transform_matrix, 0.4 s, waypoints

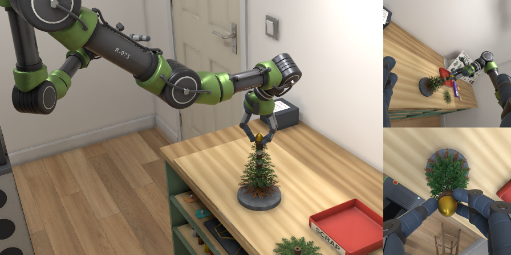R 642 -109 231, 0 0 -100, 71 -70 0, 20, tips 0 -20 145, 12 16 147, -12 17 146. L 448 288 428, 81 -54 -22, -19 -61 77, 126, tips 0 75 145, 12 -74 147, -12 -74 147. Base. Camera -57 -1266 1005, 34 81 -48, 91 -41 -6
right matrix: 0.701 0.713 0.000 0.642 0.713 -0.701 0.001 -0.109 0.000 0.000 -1.000 0.231; gripper: 0.020; thumb: 0.000 -0.020 0.145; index: 0.012 0.016 0.147; middle: -0.012 0.017 0.146
left matrix: 0.549 -0.189 0.814 0.448 0.588 -0.605 -0.536 0.288 0.594 0.774 -0.221 0.428; gripper: 0.126; thumb: 0.000 0.075 0.145; index: 0.012 -0.074 0.147; middle: -0.012 -0.074 0.147
base: 0.000 0.000 0.000

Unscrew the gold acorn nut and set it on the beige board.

right matrix: 0.997 -0.076 0.001 0.642 -0.076 -0.997 -0.006 -0.109 0.002 0.006 -1.000 0.231; gripper: 0.025; thumb: 0.000 -0.022 0.145; index: 0.012 0.018 0.147; middle: -0.012 0.020 0.146
left matrix: 0.549 -0.188 0.814 0.448 0.586 -0.607 -0.536 0.289 0.595 0.772 -0.223 0.428
